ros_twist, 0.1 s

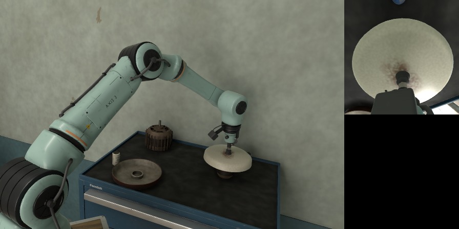R 451 -716 96, 4 -10 -99, -90 -44 1, 0. Camera -298 -99 567, 85 -42 -34, -41 -91 8

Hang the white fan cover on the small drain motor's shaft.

twist: {linear: {x: -0.011, y: 0.000, z: -0.002}, angular: {x: 0.00, y: 0.00, z: 0.00}}
gripper: {position: 0.040}
